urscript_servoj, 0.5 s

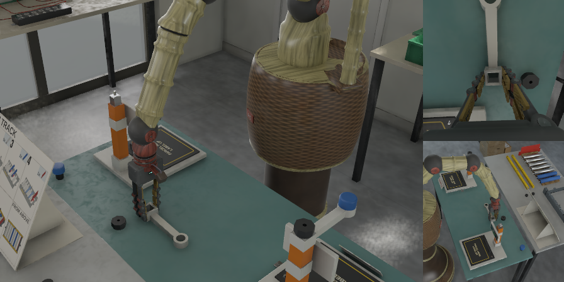R joints -21 48 37 71 -1 23 86, 593 212 26, 0 0 -100, 91 42 0, 40. Torso joints 353. Base. Camera 757 1409 1050, -24 -80 -55, -96 28 1
servoj([-0.3607, 0.8401, 0.6503, 1.2423, -0.0089, 0.4017, 1.5038])
rq_move(178)
set_torso([0.353])
set_base([0.000, 0.000, 0.0000])

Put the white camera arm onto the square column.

servoj([-0.3615, 0.8395, 0.6495, 1.2423, -0.0107, 0.4037, 1.5064])
rq_move(252)
